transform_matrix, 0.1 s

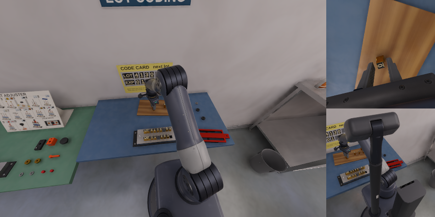R 588 162 50, -1 0 -100, 91 42 0, 30. Base. Head -6 50. Camera 18 146 713, 63 -7 -77, -11 -99 0
matrix: -0.419 0.908 -0.006 0.588 0.908 0.419 0.004 0.162 0.006 -0.004 -1.000 0.050; gripper: 0.030
base: 0.000 0.000 0.000
head: -0.109 0.879

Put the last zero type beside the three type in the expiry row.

matrix: -0.419 0.908 -0.004 0.589 0.908 0.419 0.004 0.162 0.006 -0.002 -1.000 0.041
